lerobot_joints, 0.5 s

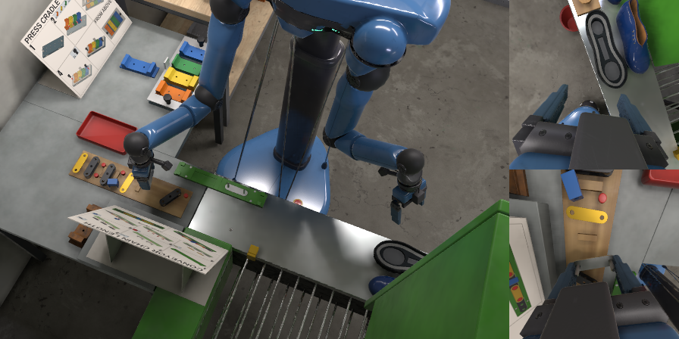R joints 10 12 100 0 -111 54, 497 -290 82, 2 0 -100, -90 -43 -2, 69. L joints 68 -9 143 0 -113 0, 195 511 195, 13 35 -93, 93 -36 -1, 94. Torso joints 655. Base. Camera 930 333 1589, -39 -20 -90, -51 86 4
{"right_j1.pos": 10.3, "right_j2.pos": 12.0, "right_j3.pos": 99.8, "right_j4.pos": 0.5, "right_j5.pos": -110.8, "right_j6.pos": 54.2, "right_grip.pos": 73, "left_j1.pos": 68.5, "left_j2.pos": -8.6, "left_j3.pos": 143.3, "left_j4.pos": -0.4, "left_j5.pos": -112.9, "left_j6.pos": 0.0, "left_grip.pos": 100, "t1.pos": 654.8, "forward.pos": 0.0, "left.pos": 0.0, "turn_left.pos": 0.0}

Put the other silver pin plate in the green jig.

{"right_j1.pos": 5.8, "right_j2.pos": 5.2, "right_j3.pos": 108.4, "right_j4.pos": 1.4, "right_j5.pos": -111.4, "right_j6.pos": 38.2, "right_grip.pos": 63, "left_j1.pos": 68.5, "left_j2.pos": -8.6, "left_j3.pos": 143.3, "left_j4.pos": -0.4, "left_j5.pos": -112.9, "left_j6.pos": 0.0, "left_grip.pos": 100, "t1.pos": 654.9, "forward.pos": 0.0, "left.pos": -0.1, "turn_left.pos": 0.0}
